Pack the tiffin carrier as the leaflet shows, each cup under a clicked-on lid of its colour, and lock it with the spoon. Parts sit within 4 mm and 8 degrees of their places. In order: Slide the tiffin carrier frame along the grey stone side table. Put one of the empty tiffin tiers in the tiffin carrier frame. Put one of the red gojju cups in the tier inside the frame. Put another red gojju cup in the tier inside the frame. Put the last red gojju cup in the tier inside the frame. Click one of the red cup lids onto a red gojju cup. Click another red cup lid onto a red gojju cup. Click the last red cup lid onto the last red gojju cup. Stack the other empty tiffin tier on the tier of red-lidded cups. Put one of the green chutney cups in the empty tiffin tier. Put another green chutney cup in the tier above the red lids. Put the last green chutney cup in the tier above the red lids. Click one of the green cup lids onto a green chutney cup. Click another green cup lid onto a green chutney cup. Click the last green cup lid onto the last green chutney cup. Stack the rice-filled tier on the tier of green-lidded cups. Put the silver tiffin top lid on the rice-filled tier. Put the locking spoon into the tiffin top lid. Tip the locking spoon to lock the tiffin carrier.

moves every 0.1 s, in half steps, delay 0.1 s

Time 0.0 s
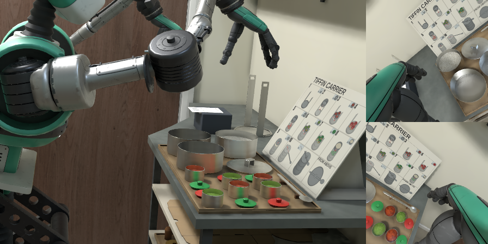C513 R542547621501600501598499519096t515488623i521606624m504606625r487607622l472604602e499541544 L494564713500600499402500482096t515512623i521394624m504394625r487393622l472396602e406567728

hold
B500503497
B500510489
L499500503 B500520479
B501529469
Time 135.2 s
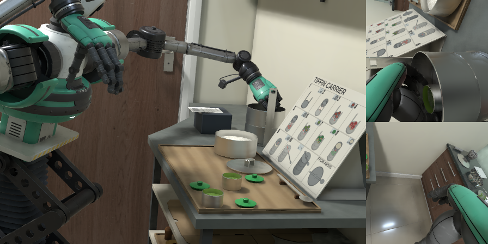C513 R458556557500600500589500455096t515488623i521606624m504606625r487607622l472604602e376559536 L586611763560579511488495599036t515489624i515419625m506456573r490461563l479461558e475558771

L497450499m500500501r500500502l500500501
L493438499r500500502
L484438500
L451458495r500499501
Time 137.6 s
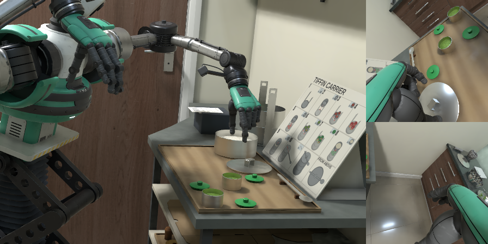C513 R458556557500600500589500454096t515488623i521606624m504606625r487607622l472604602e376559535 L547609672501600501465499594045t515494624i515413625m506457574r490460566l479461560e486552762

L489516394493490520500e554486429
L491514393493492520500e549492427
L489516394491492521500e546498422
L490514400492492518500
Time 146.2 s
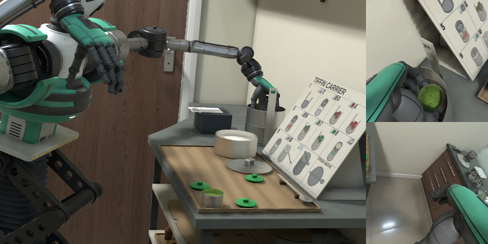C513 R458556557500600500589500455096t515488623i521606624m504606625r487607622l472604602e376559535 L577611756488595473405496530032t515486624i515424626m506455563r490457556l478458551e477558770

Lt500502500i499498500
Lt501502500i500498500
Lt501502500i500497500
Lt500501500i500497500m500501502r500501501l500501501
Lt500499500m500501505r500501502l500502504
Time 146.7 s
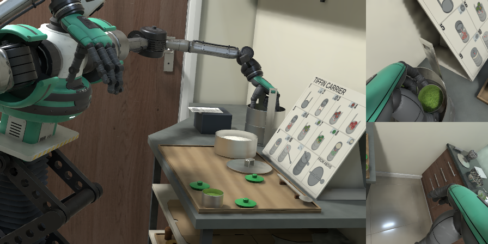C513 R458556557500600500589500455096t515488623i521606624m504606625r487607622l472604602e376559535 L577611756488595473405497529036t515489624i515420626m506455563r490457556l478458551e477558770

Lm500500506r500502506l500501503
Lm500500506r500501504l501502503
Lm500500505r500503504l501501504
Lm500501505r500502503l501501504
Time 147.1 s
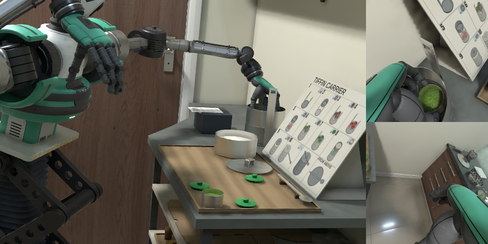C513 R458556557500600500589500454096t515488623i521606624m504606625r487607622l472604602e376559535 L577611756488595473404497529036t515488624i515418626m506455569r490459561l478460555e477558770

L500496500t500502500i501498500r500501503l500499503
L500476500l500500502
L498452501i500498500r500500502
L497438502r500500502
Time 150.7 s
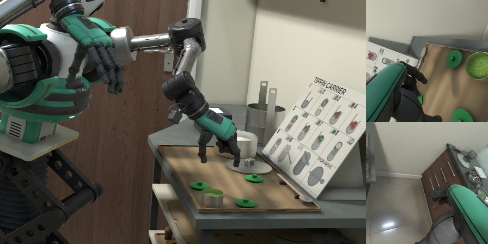C513 R458557557500600500589500454096t515488623i521606624m504606625r487607622l472604602e376559535 L530613616513593533404503528045t515494624i515412626m506456574r490460566l478461559e505544690

L483510413509502495500e469564412
L488510433507502496500e471560436
L495506455504500495500e474540453
L497504479e485522474
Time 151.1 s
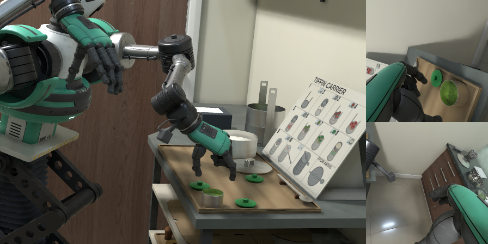C513 R458556557500600500589500454096t515488623i521606624m504606625r487607622l472604602e376559535 L527615597516590540404504529045t515494624i515412626m506456574r490460566l478461560e498555670

L499502494
hold
L501500502
hold
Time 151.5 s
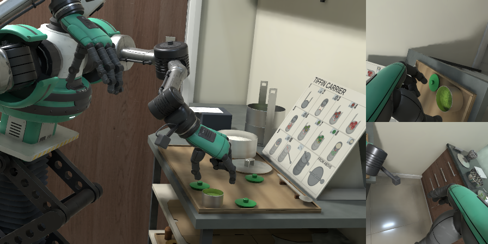C513 R458556557500600500589500455096t515488623i521606624m504606625r487607622l472604602e376559535 L526616594517590541404505529045t515494624i515412626m506456574r490460566l478461560e496558666

hold
L497518499e500520500
L497536499e499538498
L499542498e497544499
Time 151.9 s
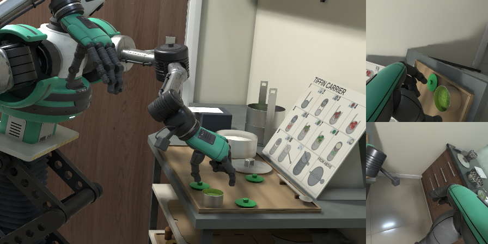C513 R458556557500600500589500454096t515488623i521606624m504606625r487607622l472604602e376559535 L526618594517590540404505529045t515494624i515412626m506456574r490460566l478461559e496559667

L500534500t500497500i500501500e497540499
L500524500t500495500i500503500e498532501
L500514500t500495500e498522501
L500506500t500495500i500504500
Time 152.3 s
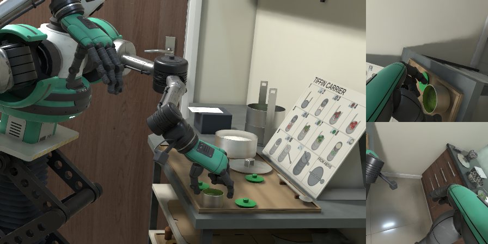C513 R458557557500600500589500454096t515488623i521606624m504606625r487607622l472604602e376559535 L526625593517590540404505529041t515491624i515414626m506456574r490460566l478461559e495568666

Lt500496500i500504500
Li500504500
Lt500497500i500504500
Lt500497500i500505500
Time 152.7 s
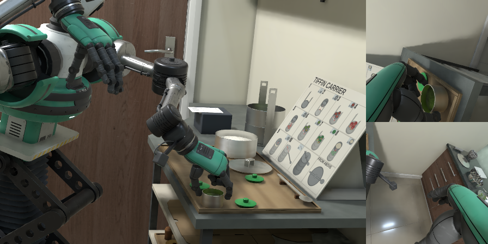C513 R458556557500600500589500455096t515488623i521606624m504606625r487607622l472604602e376559535 L526625593517590540404505529034t515487624i515419626m506456574r490460566l478461559e495569666

Lt500496500i500505500
Lt500501500i500502500
L498500501t500496499i501505499r500500499
L498496501t500490499i501510499m500500497r500500497l501499498
L500474500t501484498i502514498
L502452503i501513498m500500497r500500497l501499497
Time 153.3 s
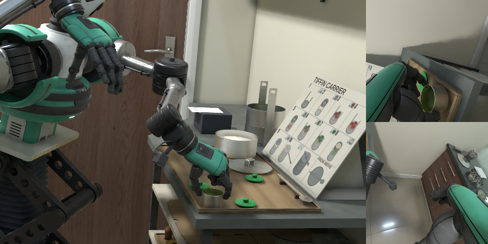C513 R458556557500600500589500454096t515488623i521606624m504606625r487607622l472604602e376559535 L526625593517590540404505529031t515486624i515423625m506456573r490460565l479461559e495569667

L502444520501498502500t501484498i501515498m500500497r500500497
L507448542501494502500i501515497m500500497r500500497l500500498
L515462572500490500500m500500497r500500497l500500498
L519478595500486500500m500500497r500500497l500500498
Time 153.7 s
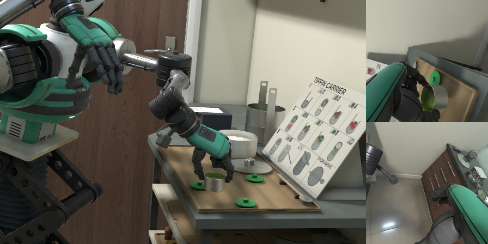C513 R458556557500600501589500455096t515488623i521606624m504606625r487607622l472604602e376559535 L527615598516590541404505527030t515484624i515423625m506456569r490460561l479460556e499565671

L521484607500484500500
L519484608500484500500m500500497r500499497l500499498e532474585
L520482606503484501500e524444588
L520480606503484501500e515430583
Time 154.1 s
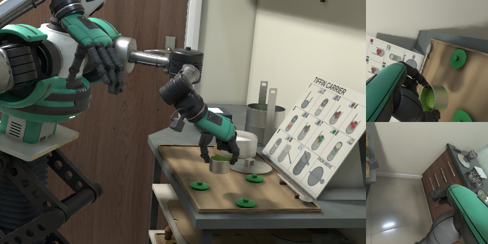C513 R459557557500600501589500455096t515488623i521606624m504606625r487607622l472604602e376559535 L531611619512590541402506517030t515485624i515423625m506456566r490460558l479460553e507562689

L520480606501482502500m500499498r499499499l500499498e505428582
L519482608501482502500e495424581
L519482608501482502500e490442581
L519482608501482502500r500498499e489468586
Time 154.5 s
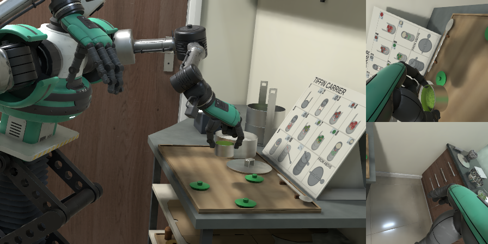C513 R458556557500600501589500455096t515488623i521606624m504606625r487607622l472604602e376559535 L535607642507590543400506505030t515485624i515423625m506455563r490458557l478458551e508547707

L521480607500482500500e486488590
L521482607500484500500e481492589
L521482607501484502500
L521482607503482501500
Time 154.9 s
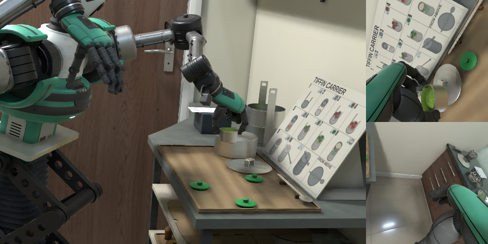C513 R459556557500600501589500455096t515488623i521606624m504606625r487607622l472604602e376559535 L540603665502590543400505492030t515485624i515423625m506455563r490457556l478458551e505542727

L520482606503482501500
L520482606500484500500e461504577
L520482606500484500500e459506574
L520482606500484500500e456508568
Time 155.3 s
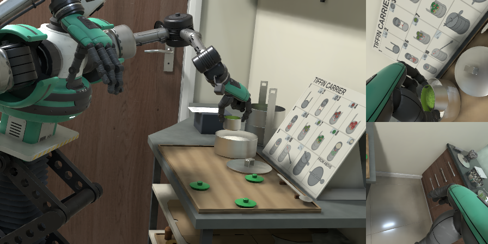C513 R458557557500600501589500455096t515488623i521606624m504606625r487607622l472604602e376559535 L544599689496590543402505480030t515485624i515423625m506455563r490457556l478458551e498543745

L520482606502484499500
L518482607502484499500
L519482608501484502500
L521482607501484502500
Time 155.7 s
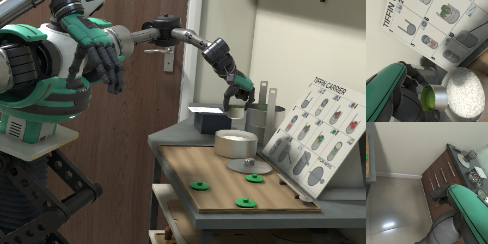C513 R458556557500600501589500455096t515488623i521606624m504606625r487607622l472604602e376559535 L548595712491590542405505468030t515485624i515423625m506455563r490457556l478458551e488546759

L520484606502482499500
L520486606502482499500
L520488606500484500500
L520494606500486500500
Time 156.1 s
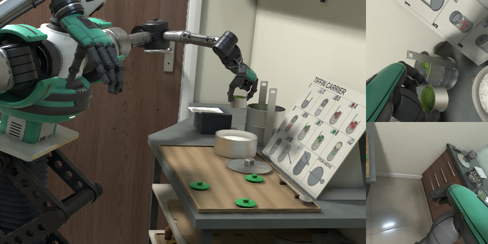C513 R458556557500600501589500455096t515488623i521606624m504606625r487607622l472604602e376559535 L553592735485590541410505456030t515485624i515423625m506455563r490457556l478458551e479551768

L517502600502486499500
L516506590502488499500
L513506568502490499500
L510504547502494499500
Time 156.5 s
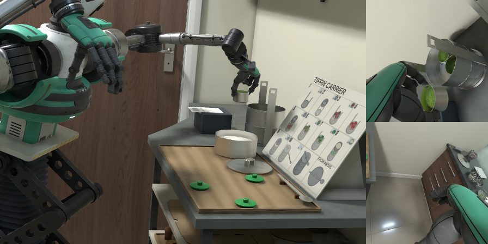C513 R458556557500600500589500454096t515488623i521606624m504606625r487607622l472604602e376559535 L557592756481590539415504447030t515485624i515423625m506455563r490457556l478458551e473555772

L504502523
L499500507
hold
hold
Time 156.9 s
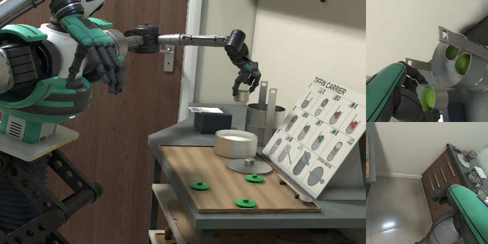C513 R458556557500600500589500454096t515488623i521606624m504606625r487607622l472604602e376559535 L558593763480590539417505445030t515485624i515423625m506455563r490457556l478458551e472556773

L524500505
L545500511e530482483
L552500512e532480480
L551498513501500497500e531484478
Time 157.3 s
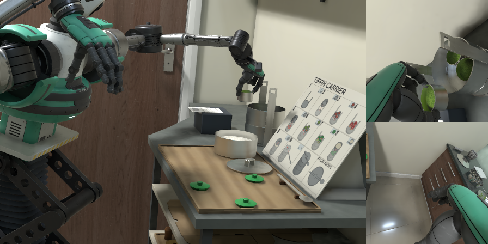C513 R458556557500600500589500454096t515488623i521606624m504606625r487607622l472604602e376559535 L562593764480590539417505445030t515485624i515423625m506455563r490457556l478458551e475554771

L551500513e533488477
L548502512e530490476
L533514509e521496484
L516528507e510502492
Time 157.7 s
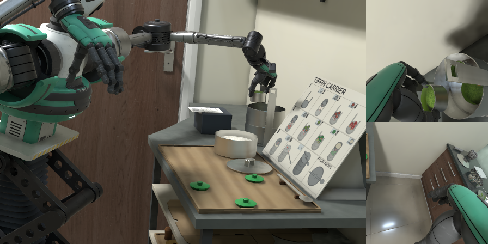C513 R458556557500600500589500454096t515488623i521606624m504606625r487607622l472604602e376559535 L573593767480590539417505445030t515485624i515423625m506455563r490457556l478458551e482551766

L505534504
L499532503
L497520502
hold
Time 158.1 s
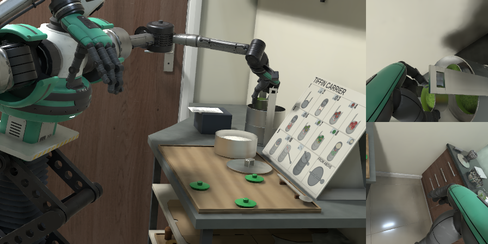C513 R458556557500600500589500455096t515488623i521606624m504606625r487607622l472604602e376559535 L575600768480590539417506445030t515485624i515423625m506455563r490457556l478458551e483552765

L499500498
hold
L500500500
L498508501498500501500
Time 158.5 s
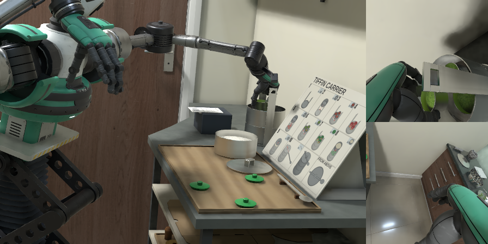C513 R458556557500600500589500454096t515488623i521606624m504606625r487607622l472604602e376559535 L575601768481590539417506445030t515485624i515423625m506455563r490457556l478458551e483553765

L498516501496500500500
L498522501
L500522500
L500522500
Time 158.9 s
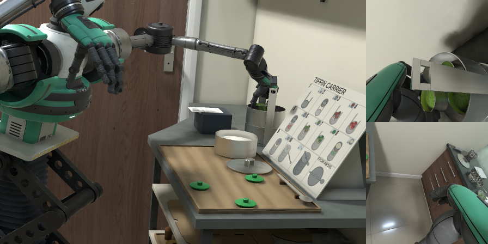C513 R458556557500600500589500454096t515488623i521606624m504606625r487607622l472604602e376559535 L575605768480591537417505445030t515485624i515423625m506455563r490457556l478458551e483553765

L500522500
L500522500
L500522500t501488499i501511499
L500514500t500496500i500504500
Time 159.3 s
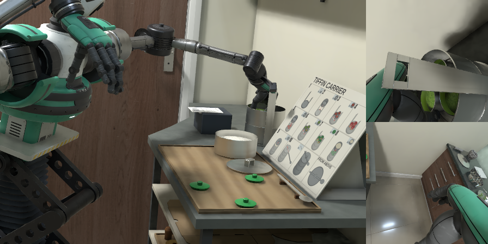C513 R458556557500600500589500454096t515488623i521606624m504606625r487607622l472604602e376559535 L575610768480591537417505445030t515485624i515423625m506455563r490457556l478458551e483555765

Lt500501500i500499500
Lt500501500i500499500
Lt500502500i500498500
Lt500502500i500498500
Lt500502500
Lm500501502r500501502l500501501
Li500499500m500501506r500502504l500501504
Lm500502507r500503505l500501503
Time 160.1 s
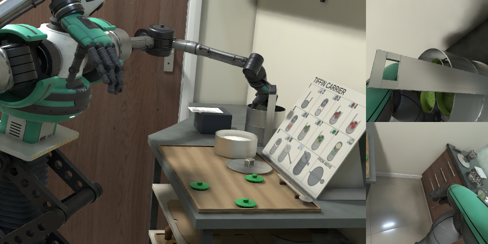C513 R458556557500600500589500454096t515488623i521606624m504606625r487607622l472604602e376559535 L575611768480591537417505445036t515488625i515420625m506456563r490457556l478458551e483555765

Lt500499500m500501507r500501506l501501505
Lm500500505
Lm500499504r500499503l500500503
L500496500t500502500i500497500r500500502l500500502
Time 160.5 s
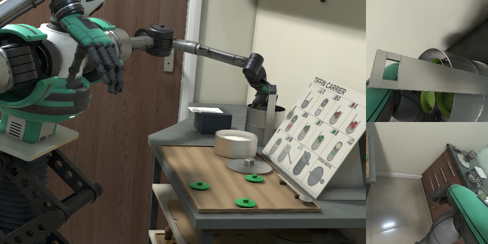C513 R458556557500600500589500454096t515488623i521606624m504606625r487607622l472604602e376559535 L575611768480591537417505445035t515488625i515419625m506457572r490459563l478460556e483555765

L500478500r500500502
L500458500
L498446501r500501501l501500501
L495444498r500501501
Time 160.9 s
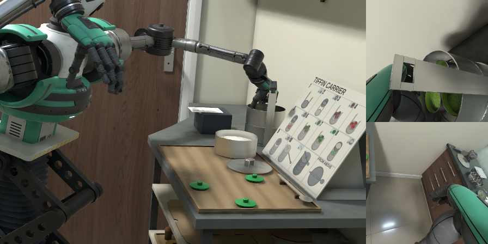C513 R458556557500600500589500454096t515488623i521606624m504606625r487607622l472604602e376559535 L575607768481591537417505445038t515489625i515416625m506456574r490459565l478460558e483554765

L475454491l500501501
L453468485l500501501
L439480481
L436488481
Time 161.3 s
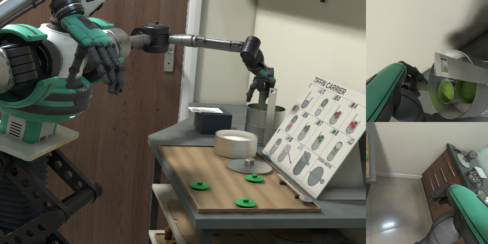C513 R459557557500600500589500455096t515488623i521606624m504606625r487607622l472604602e376559535 L570597766481591537417505445039t515490625i515416625m506456574r490460566l478461559e479554768

L447494484
L464496488499500503500
L480498493
hold
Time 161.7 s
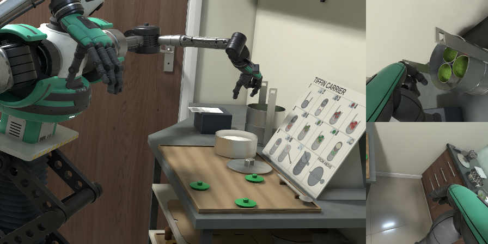C513 R458556557500600500589500454096t515488623i521606624m504606625r487607622l472604602e376559535 L559595763481591537416505445039t515490625i515416625m506456574r490460566l479461560e472556773

hold
hold
Lt500501500i500499500
Lt500506501i500493501
Lt500513500i500486500
